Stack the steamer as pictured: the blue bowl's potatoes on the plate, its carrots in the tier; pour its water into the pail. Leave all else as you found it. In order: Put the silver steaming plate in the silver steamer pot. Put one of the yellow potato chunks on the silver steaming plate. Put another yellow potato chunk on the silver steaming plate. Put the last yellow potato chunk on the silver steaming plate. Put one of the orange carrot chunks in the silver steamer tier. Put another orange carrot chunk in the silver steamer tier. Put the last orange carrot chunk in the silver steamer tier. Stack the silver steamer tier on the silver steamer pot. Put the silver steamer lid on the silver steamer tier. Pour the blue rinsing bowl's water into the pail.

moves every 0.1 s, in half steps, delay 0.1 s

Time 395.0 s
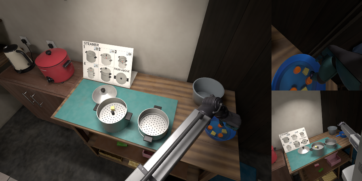C550 R616699345512599497597488477019t515521622i516574623m506536587r492531578l482532571e564652333

R498500499
hold
hold
hold
R503524500
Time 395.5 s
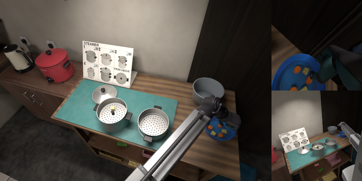C550 R616699345512599497597488477019t515521622i516574623m506536587r492531578l482532571e564652333

R506550499
R506564499
R506566499500502500500t500502500i500501500
R503558500t500505500i500497500
R503544500t500509500i500494500
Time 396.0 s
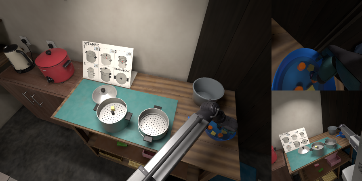C550 R617712345512599497596488477018t515521622i516574623m506536587r492531578l482532571e565663333

R500524500t500511500i500491500
R500508500t500510500i500491499
Rt500504500i501492499
Rt500502499i500498500
Rt501508497i501492499m500499497r500499497l501500498
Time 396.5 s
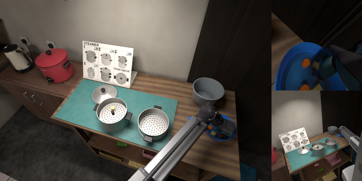C550 R617718345512599497596488476005t515531623i515566623m506536587r492531578l482532571e565668333

Rt501514494i501486497m500498496r500499496l502499496
R500496500t501516494i502484496m500498496r500499496
R500472500i502484497m500498496r500499496l502499496
R493444500501500498500m501498496r500499496l502500496
R464432502508498496500m501499496r500499496l501499496
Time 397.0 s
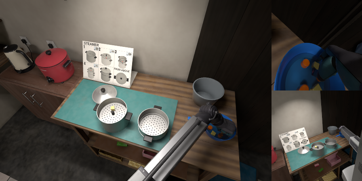C550 R617716345512599497596488476003t515531622i515565623m506534583r492530574l483531566e565666333

R431432505515498493500t502517495m500499496r500499496l501499496
R409440507522496489500m500499496r500499496l501499496
R401454508528496485500m500499496r500499496
R402464507530496485500m500499496r500499496
R402470507533496484500m500499496r500499496l500501498
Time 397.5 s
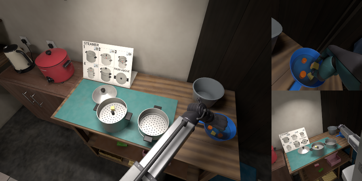C550 R598699347520597513596483476002t515530622i516564622m507532576r492529569l484530560e544654326

R402474507533494484500
R402476507533494484500m500500497
R401478508533496484500r499501498l500501499
R395480509532496483500
R395482509528496485500m500501498r500501498
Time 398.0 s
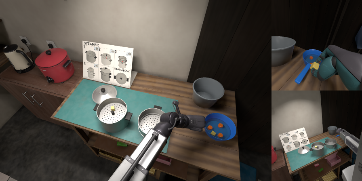C550 R571691350534584543593476474002t515530622i516564622m507532572r492528565l483531557e513655313

R394482511525496488500
R396482512521496491500
R394484511515496493500
R393484513508496496500
R396484515
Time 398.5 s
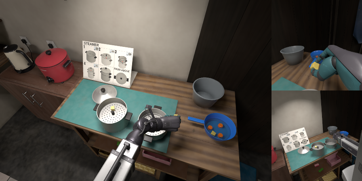C550 R542685353541568561591471471002t515530622i516564622m507533570r492529564l483531556e486658306

R395484517495498504500
R395486517488498506500
R395488517483500510500
R398488516478500514500
R399488519471500516500
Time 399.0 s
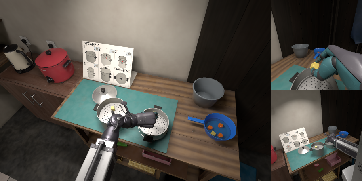C550 R512681357538573557592472474002t515530622i516564622m507533570r492529564l483531556e462653309

R399490519467502519500
R401492518465502522500
R406494519465500522500
R406498519465500522500
R406502519465502522500
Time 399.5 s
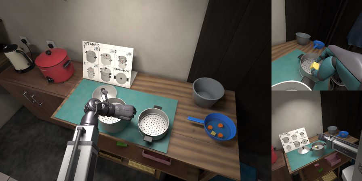C550 R484678360526591534596481479002t515530622i516564622m507533570r492529564l483531556e443641321

R403506520465502522500
R400512520466500520500
R400526520472500519500
R410542517476500517500
R441560510485500511500
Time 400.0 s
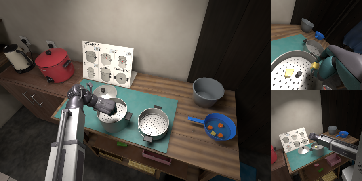C550 R457682364510599506598491482002t515530622i516564622m507533570r492529564l483531556e426636337

R474570506493500507500t502513496i502489498
R495558504t500505499i500496500
R502536501t500499500i500501500r500500501
R503516500r500500501
Ri500501500r500500499
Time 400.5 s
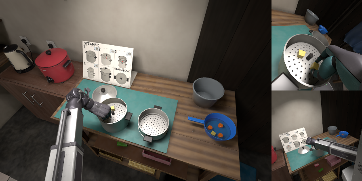C550 R448696365505600499598495482004t515529623i515564622m507533570r492529564l483531556e421647342

Rt500500499i500501500r500500499
Rt500498499i499503500
Rt500494499i499507500m500500504r500500503l500499504
Rt501492500i500509500m500501505r500499505l499500505
Rt501494500i500506500m500502511r499502509l500500506
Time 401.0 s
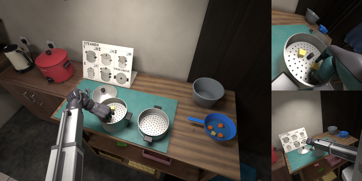C550 R448697365505600499598495482009t514526622i515568623m507533571r493529565l483531557e421648342

R504500501t500498500m500501506r499502507l499502507
Rm500500508r499502507l500501509
Rm499502507r499502505
Rm499501505r500501503
Rm500501503r500501501
